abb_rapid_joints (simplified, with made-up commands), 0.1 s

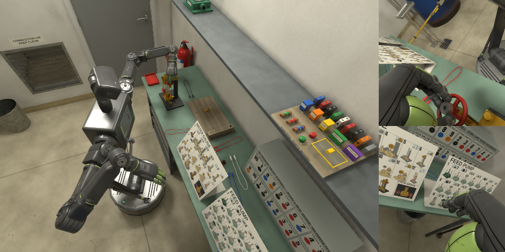R joints 31 95 13 137 -80 92 -132, 303 -314 1205, 0 0 -100, 100 1 0, 96, tips 15 -12 123, 21 106 124, 4 106 125, -13 107 122, -28 104 102. L joints 75 96 -61 89 130 -106 -88, 288 486 1117, 0 0 -100, 3 100 0, 16, tips 17 -30 124, 24 -61 126, 6 -62 125, -10 -43 56, -22 -42 51. Torso joints 469. Base. Camera 469 -683 2114, -1 60 -80, 100 6 4
T_ROB_R: MoveAbsJ [31.4,95.3,13.5,137.2,-80.4,91.6,-132.1], v10, fine, tool0;
T_ROB_R: g_MoveTo 96.0;
T_ROB_R: Set_thumb [15.0,-12.1,123.1];
T_ROB_R: Set_index [21.1,105.7,124.2];
T_ROB_R: Set_middle [4.0,106.3,125.3];
T_ROB_R: Set_ring [-12.5,106.7,121.6];
T_ROB_R: Set_little [-28.1,104.4,102.2];
T_ROB_L: MoveAbsJ [74.6,96.0,-60.6,88.7,129.7,-106.3,-87.8], v10, fine, tool0;
T_ROB_L: g_MoveTo 16.2;
T_ROB_L: Set_thumb [16.7,-30.5,123.9];
T_ROB_L: Set_index [23.9,-61.1,125.8];
T_ROB_L: Set_middle [6.1,-62.2,125.4];
T_ROB_L: Set_ring [-9.9,-42.8,55.7];
T_ROB_L: Set_little [-21.8,-41.6,51.1];
Set_torso [469.3];
Set_base [0.0,0.0,0.0];

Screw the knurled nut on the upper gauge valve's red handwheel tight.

T_ROB_R: MoveAbsJ [31.5,95.2,13.5,137.2,-80.4,91.7,-132.1], v10, fine, tool0;
T_ROB_R: Set_thumb [14.9,-12.0,123.1];
T_ROB_L: MoveAbsJ [74.5,95.8,-60.6,88.6,129.7,-106.3,-87.7], v20, fine, tool0;
T_ROB_L: g_MoveTo 27.3;
T_ROB_L: Set_thumb [15.6,-26.3,123.9];
T_ROB_L: Set_index [23.4,-68.2,125.3];
T_ROB_L: Set_middle [6.1,-66.9,125.5];
T_ROB_L: Set_ring [-9.9,-41.2,61.4];
T_ROB_L: Set_little [-21.2,-39.0,55.2];
Set_base [0.1,-0.1,0.0];
